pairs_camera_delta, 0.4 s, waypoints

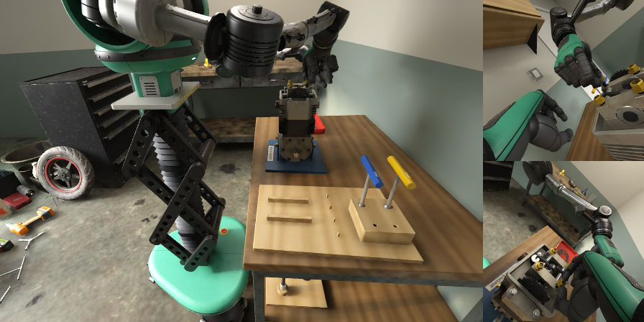R 227 -260 778, 7 84 53, -3 -53 85, 3, tips 17 33 106, 18 59 109, 6 43 71, -10 41 62, -21 40 56. L 314 -289 839, 30 95 -5, -27 14 95, 7, tips 15 -32 124, 15 -62 125, 6 -44 74, -10 -40 66, -22 -39 60. Base. Camera 1242, -6 -86 -51

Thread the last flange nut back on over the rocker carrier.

R: position x=+1 y=+3 z=+0 rotation rx=+0.0 ry=+0.1 rz=+0.0 grip=-2 thumb thumb_x=+0 thumb_y=+0 thumb_z=+0 index index_x=+0 index_y=-2 index_z=-1 middle middle_x=+0 middle_y=+0 middle_z=+1 ring ring_x=+0 ring_y=+0 ring_z=+1 little little_x=+0 little_y=+0 little_z=+1 | L: position x=+0 y=+0 z=-1 rotation rx=+0.1 ry=-0.1 rz=-0.1 grip=-1 thumb thumb_x=+0 thumb_y=+0 thumb_z=+0 index index_x=+0 index_y=+0 index_z=+0 middle middle_x=+0 middle_y=+0 middle_z=-1 ring ring_x=+0 ring_y=+0 ring_z=+0 little little_x=+1 little_y=+0 little_z=+0 | base forward=+0 left=+0 turn_left=+0.0
